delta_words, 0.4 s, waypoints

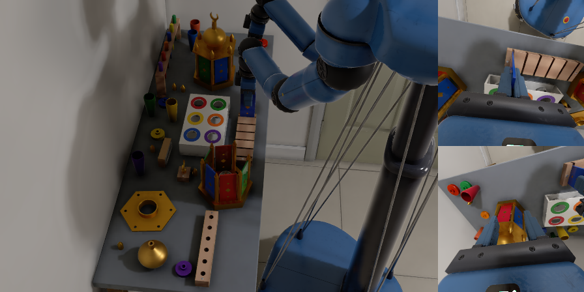R 111 1191 1599, -18 97 17, -14 14 -98, 54. L 98 1303 1421, 0 100 0, -11 0 -99, 8. Base. Camera 1404, 0 73 68, 100 0 0

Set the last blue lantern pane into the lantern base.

R right 0 L up 25 near 1 tipaway 0 close 8 B500500500
